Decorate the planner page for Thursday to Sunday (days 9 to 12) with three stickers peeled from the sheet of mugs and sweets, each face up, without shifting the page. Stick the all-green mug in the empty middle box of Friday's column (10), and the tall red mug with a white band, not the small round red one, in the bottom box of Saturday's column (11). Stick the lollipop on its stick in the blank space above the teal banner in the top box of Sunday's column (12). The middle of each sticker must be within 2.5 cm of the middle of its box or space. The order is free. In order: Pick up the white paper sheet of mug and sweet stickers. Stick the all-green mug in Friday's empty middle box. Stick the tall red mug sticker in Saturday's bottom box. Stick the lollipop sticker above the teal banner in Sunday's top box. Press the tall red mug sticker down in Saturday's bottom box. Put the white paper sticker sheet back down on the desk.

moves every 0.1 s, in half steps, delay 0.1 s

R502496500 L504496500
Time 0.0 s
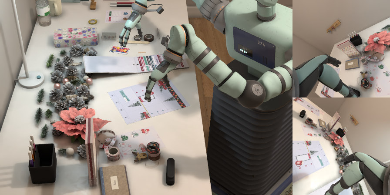C540 R488772672500600500430500429081t513490603i518589604m503590605e539741753 L511754566500600500571500571081t513510603i518411604m503410605e587745553

Rt506503501i500503499m500501500
Rt531522501i501508497m500508499
Rt548548489i503521488m500521494
Rt542569472i504526481m500528489
Rt509574461i504522481m500525486
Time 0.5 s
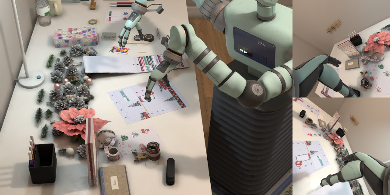C540 R488772672500600500430500429071t554520600i520603597m503605602e539741753 L511754566500600500571500571081t513510603i518411604m503410605e587745553

Rt486554469i502512488m500518487
Rt484526485i501504496m500508493
Rt491507497i499500500m500501499
Rt496494506i494480515m500479513
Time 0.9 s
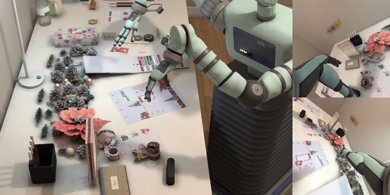C540 R488772672500600500430500429026t553583564i522617586m503626589e539741753 L511754566500600500571500571081t513510603i518411604m503410605e587745553

Rt492482510i492452522m500435512
Rt484471509i494434516m501420485
Rt474464499i498448505m502439461
Rt477472494m501473465
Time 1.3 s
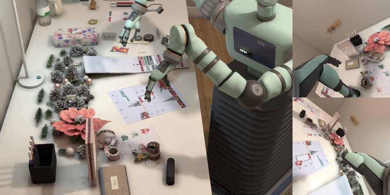C540 R488772672500600500430500429000t539563575i514562608m504550591e539741753 L511754566500600500571500571081t513510603i518411604m503410605e587745553

Rt484481493i500491498m501494484
Rt493492497i500496499m501498494
Rt496496498i500496499m500500496
Rt498499499i500496499e491516495
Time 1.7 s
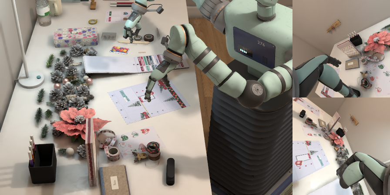C540 R488772672500600500430500429000t520539569i514544606m505537564e539741753 L511754566500600500571500571081t513510603i518411604m503410605e587745553

R504496502t498498499m500500499e487542491
Rt499499499e485560489
Re482568484
Re480566480
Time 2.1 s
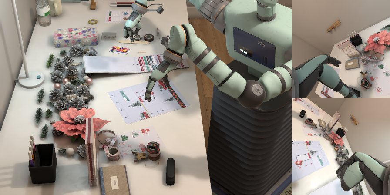C540 R488772672500600500429500429000t518537567i514541605m505537563e536753751 L511754566500600500571500571081t513510603i518411604m503410605e587745553

Re480562476
R503498492502498500500e475552474 L508498499t500497501i500503501m500504500
R501504470504492500500e465520475 L520500496t500491501i500509501m500509500
R501510448504486498500e453488470 L533502491t500488501i500511501m500512500
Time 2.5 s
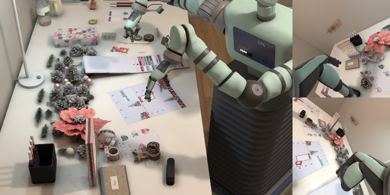C540 R488773671500600500431501428000t518537567i514540605m505537563e531762745 L512754566500600500571500571081t513509604i518413605m503413605e588746552

R501516426506480495500e440468465 L547502484t500489500i500511500m500511500e530498459
R500520412508476495500e429456454 L554504481t500493501i500503501m500502500e541486448
R499520406508476497500e429448447 L556504481t499500500i500499500m500501500e545480449
R499520406506476497500e432440440 L557502483t500496500i500502500m500502500e546482453
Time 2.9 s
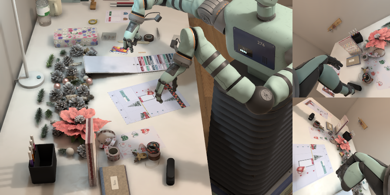C540 R487777654503600507443507418000t518537567i514540605m505537563e516753736 L522755563500600500571501571061t513496605i518423606m504423605e596744541

R501522407506474495500e435436432 L557502483t501480498i500513499m500508499e544490460
R499522410506474495500e438458421 L554504481t502465494i499523498m500512499
R496520412506476495500e442510413 L554504481t500505499i500498499m500499500
R497520410506476495500e444556399 L554504481t499514501i500492500m500498501
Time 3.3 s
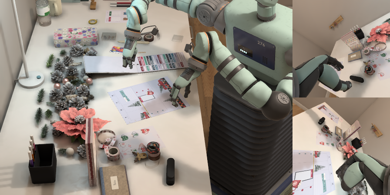C540 R487782636505599513457514411000t518537567i514540605m505537563e506743724 L532757559500600500571501571033t513479604i517436605m504430605e604743535

R501520405506474497500 L555502483t499521501i501488500m500494500
R501524403506474497500 L557506483m500498500
R501520401508474495500 L556502481
R503522403508474495500 L556502481t500502500i500499500
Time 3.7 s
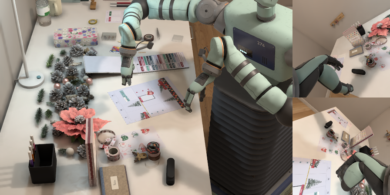C540 R485788614505598521478521405000t518537567i514540605m505537563e494757695 L545759555500600500571500571056t513495604i518427605m503426605e617743527

R503522405506474497500 L555504483
R501522407506474497500 L555504483e547514484
R501524407506476495500 L555504483e549516485
R502532413506478495500 L555504483e551512487
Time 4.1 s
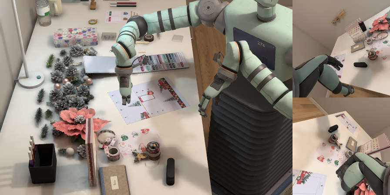C540 R485794593504596528497528404000t518537567i514540605m505537563e494762671 L557760551500600500571500571057t512496604i518426605m503426605e629744522

R502552434504482498500 L555504483e553512489
R502568458502488500500 L553504483e553514491
R502568482500494500500 L549502485e550514493
R502558496 L543502488
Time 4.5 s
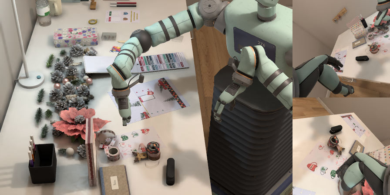C540 R485806581503595532509531406000t518537567i514540605m505537563e499768658 L568762546500600500571500571057t512496604i518426605m503426605e641746520

R502542502 L535502491
R502528502 L526500494
R502512502 L514498497
R502502502
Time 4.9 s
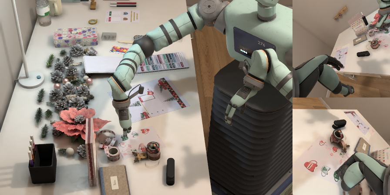C540 R485814580503595531509531405000t518537567i514540605m505537563e500771658 L575762544500600500571500571057t512496604i518426605m503426605e648746520

hold
hold
hold
hold
R502494504 L502496502
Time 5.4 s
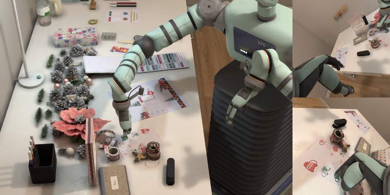C540 R485815580503595531509531405000t518537567i514540605m505537563e500771659 L575762544500600500571500571057t512496604i518426605m503426605e648746520

L502494504
R502494502
hold
hold
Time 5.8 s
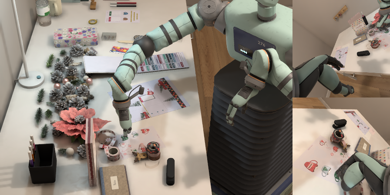C540 R485814581503595531509531405000t518537567i514540605m505537563e500771659 L575762544500600500571500571057t512496604i518426605m503426605e648746520

hold
R502500502
R504504504
R504508504
R504508502
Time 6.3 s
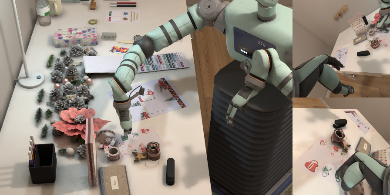C540 R485816581503595531509531405000t518537567i514540605m505537563e500772659 L575762544500600500571500571057t512496604i518426605m503426605e648746520

R504506502
R502506502
R502508502
R502508502
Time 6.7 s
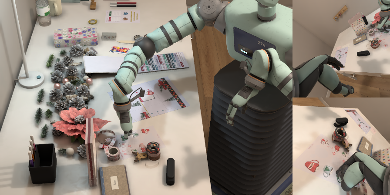C540 R486818581503595531509531405000t518537567i514540605m505537563e501773659 L575762544500600500571500571057t512496604i518426605m503426605e648746520

R502506502
R502506502
R502506502
R500506502
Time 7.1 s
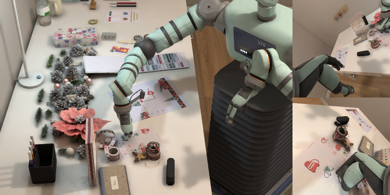C540 R486820581503595531509531405000t518537567i515539604m505537563e501774659 L575762544500600500571500571057t512496604i518426605m503426605e648746520

R500510502
R500496502
hold
R500496504i499505502
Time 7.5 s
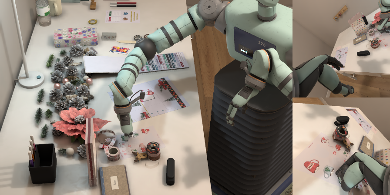C540 R486820580503595531509531405000t518537567i515538604m505537563e501774659 L575762544500600500571500571057t512496604i518426605m503426605e647746520

hold
hold
Ri499504501
hold
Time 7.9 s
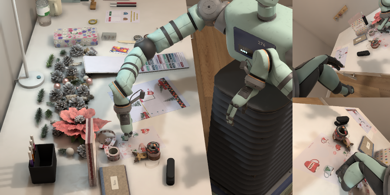C540 R486820581503595531509531405000t518537567i515539604m505537563e501774659 L575762544500600500571500571057t512496604i518426605m503426605e647746520

hold
Ri499505502
R502500502
R504500504
R509500505i499504501
R511500505i499505501
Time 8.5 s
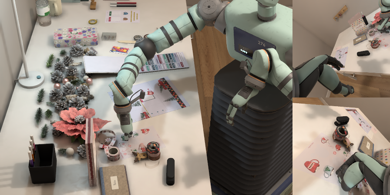C540 R486819581503595531509531405000t518537567i514540604m505537563e501774659 L575762544500600500571500571057t512496604i518426605m503426605e648746520

R511500507i499505502
R513500507i499507502
R517500508i499508502
R521500510i499507502
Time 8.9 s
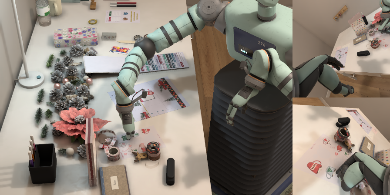C540 R488819582503595531509531405000t518537567i514541605m505537563e501774660 L575762544500600500571500571057t512496604i518426605m503426605e647746520

R527500513i500502501
R534502515
R538502516
R538500518i499504501
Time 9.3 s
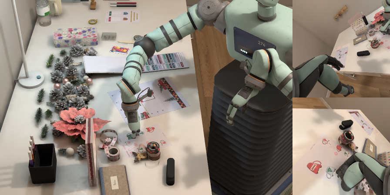C540 R494819584502595531509531405000t518537567i515541605m505537563e501776665 L575762544500600500571500571057t512496604i518426605m503426605e647746520

R538500518i499504501
R540500516
R540500516i499506502
R540500516
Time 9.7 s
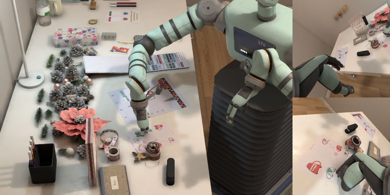C540 R502819587502595531509531405000t518537567i514541604m505537563e500777668 L575762544500600500571500571057t512496604i518426605m503426605e647746520

R540502518i499505501
R540502518i500502500
R540502518i500500499
R540500516
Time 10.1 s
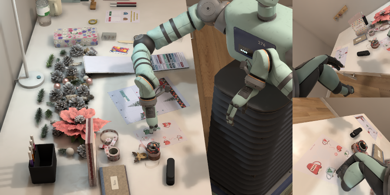C540 R511819591502595531509531405000t518537567i514541604m505537563e500778672 L575762544500600500571500571057t512496604i518426605m503426605e647746520

R540498516i500500501
R540498516i500499500
R540500516i500498499
R538500516
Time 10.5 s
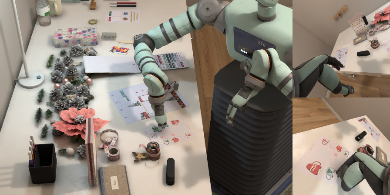C540 R519820594502595531509531405000t518537567i515539604m505537563e501779674 L575762544500600500571500571057t512496604i518426605m503426605e647746520

R538498516i500501500
R540498516i499503502
R540500516i500501501
R538500516i499503502
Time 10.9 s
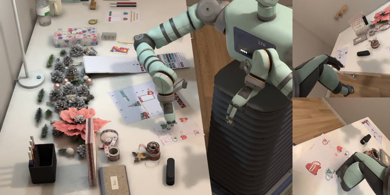C540 R527820597502595531509531405000t518537567i515538604m505537563e501779675 L575762544500600500571500571057t512496604i518426605m503426605e647746520

R538502516i500501501
R540502516
R540500516i499503501
R538500516i499503501
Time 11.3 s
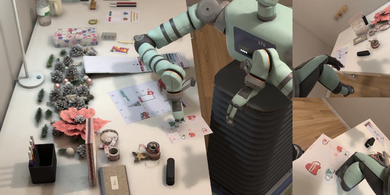C540 R536820601503595531509531405000t518537567i515537603m505537563e502780676 L575762544500600500571500571057t512496604i518426605m503426605e647746520

R534500515i499505501
R519500508
Ri499503501
Ri499504501
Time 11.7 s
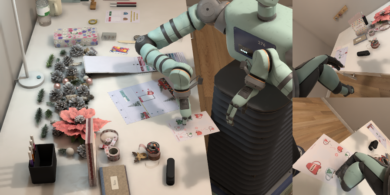C540 R541820603503595531509531405000t518537568i515537603m505537563e502781675 L575762544500600500571500571057t512496604i518426605m503426605e647746520

hold
Ri499505502
L498498502
Ri499506502 L494500503500504504500e498508502
Ri499507502 L486500501501506508500e502512502
L480500500499510510500e500514502
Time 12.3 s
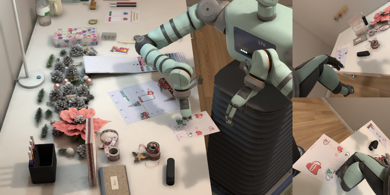C540 R541820603503595531509531405000t518537567i515537604m505537563e502781675 L574762544499600500571500570057t512496604i518426605m503426605e647746520

Ri499507502 L472502499497514512500e500518502
Ri499507502 L464502497496516518500e502522502
Ri499508502 L455496496490520523500e504524502
L449492495485526528500e504526504
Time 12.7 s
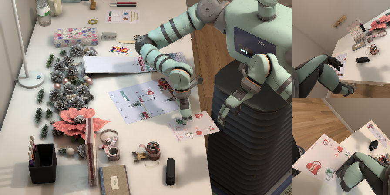C540 R541820603503595531509531405000t518537567i515538604m505537563e502781675 L567763544489599499577509563057t512496604i518426605m503426605e648749520

L445484491477532532500e507530505
L443478487465534535500e509532505
Ri498509503 L440470486453538539500e509534507
L445460489442540542500e511536509
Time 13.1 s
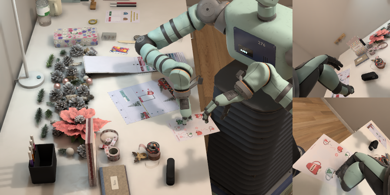C540 R541820603503595531509531405000t518537567i515538604m505537563e502781675 L554760541466593487584536540057t512496604i518426605m503426605e649755521

L453454494428540543500e513538509
Ri498510503 L462452500414540542500e515538509
L471452511401538542500e515538511
Ri498511503 L482456526391536540500e515540513
